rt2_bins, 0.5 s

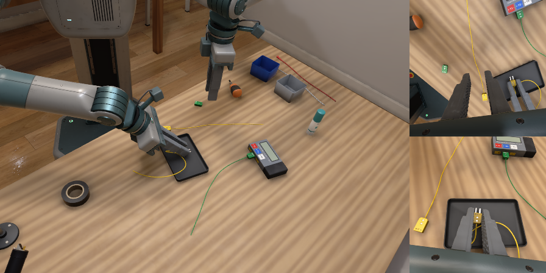R 600 240 23, -7 68 -73, 100 10 0, 15. L 505 327 143, 0 0 -100, 100 -5 0, 28. Camera 1138 111 686, -64 22 -74, 20 97 12

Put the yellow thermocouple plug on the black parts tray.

0 128 127 132 128 129 128 203 128 128 128 128 128 128 200
